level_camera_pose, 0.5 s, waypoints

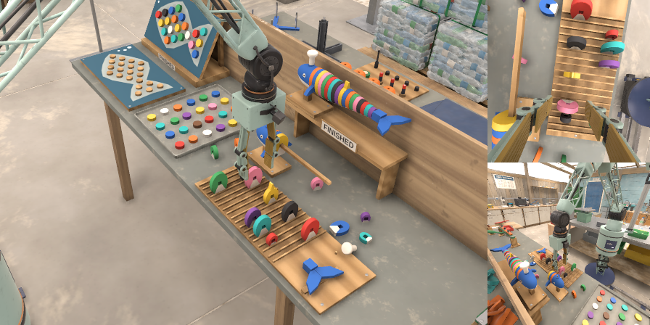R 38 933 1125, -1 100 0, -81 -1 -58, 77. Base. Camera 1027, 0 63 77, 100 0 0
R510733531499600500419499442077 B500500500

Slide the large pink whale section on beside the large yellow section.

R510744531500600500419500442077
